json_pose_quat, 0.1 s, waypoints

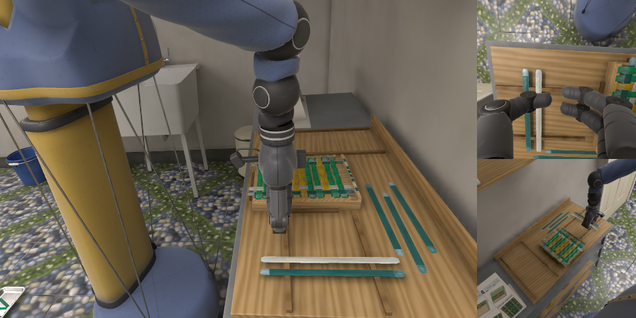R 663 -287 86, -1 1 -100, -24 97 1, 14, tips 0 -19 159, 15 17 160, -15 18 160. Base. Camera 797 -789 499, -34 82 -46, 94 34 -9
{"arm": {"position": [0.663, -0.287, 0.086], "rotation": [0.004, 0.121, -0.993, -0.004], "gripper": 0.014, "thumb": [0.000, -0.019, 0.159], "index": [0.015, 0.017, 0.160], "middle": [-0.015, 0.018, 0.160]}, "base": [0.000, 0.000, 0.000]}

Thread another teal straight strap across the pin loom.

{"arm": {"position": [0.704, -0.325, 0.084], "rotation": [0.012, 0.115, -0.993, 0.002], "index": [0.015, 0.018, 0.160], "middle": [-0.015, 0.017, 0.160]}, "base": [0.000, 0.000, -0.001]}
